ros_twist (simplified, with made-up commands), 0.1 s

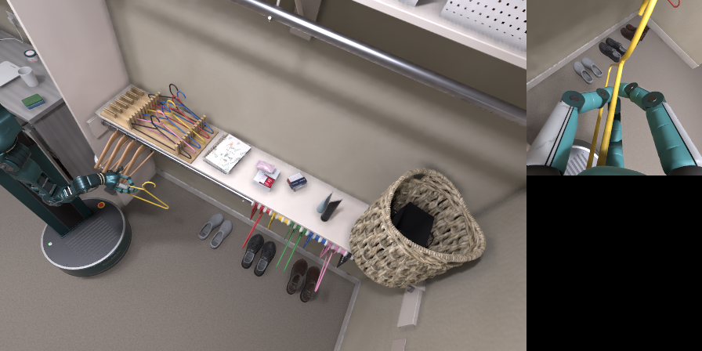R 368 293 891, 60 47 -65, 53 -84 -12, 3, tips 0 -5 150, 9 5 155, -11 6 154. Base. Camera 1244 -19 2320, -24 50 -83, 78 61 14

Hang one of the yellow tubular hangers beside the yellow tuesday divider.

twist: {linear: {x: 0.000, y: 0.000, z: 0.000}, angular: {x: 0.00, y: 0.00, z: 0.00}}
gripper: {position: 0.000}
thumb: {thumb_x: 0.000, thumb_y: 0.000, thumb_z: 0.000}
index: {index_x: 0.000, index_y: 0.000, index_z: 0.000}
middle: {middle_x: 0.000, middle_y: 0.000, middle_z: 0.000}
cmd_vel: {linear: {x: 0.023, y: 0.000}, angular: {z: 0.00}}
